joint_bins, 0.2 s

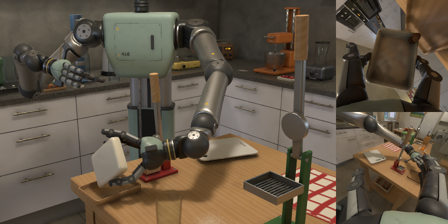R joints 15 45 4 130 -65 18 142, 456 -101 270, 23 95 -21, 96 -18 22, 126, tips 0 -75 145, 23 74 147, 0 74 147, -23 74 147. L joints 71 23 -95 36 -2 63 32, 761 62 104, 19 -97 -18, 56 25 -79, 94, tips 0 60 145, 23 -84 143, 0 -52 147, -23 -78 145. Torso joints 779. Camera 1693 364 517, -95 -15 -27, -15 99 -1

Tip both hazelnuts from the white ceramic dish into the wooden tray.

128 128 128 128 128 128 128 255 128 128 128 128 128 128 128 128 128 128 128 128 126 129 125 130 139 133 114 161 128 128 128 128 128 128 128 128 128 128 128 128 128
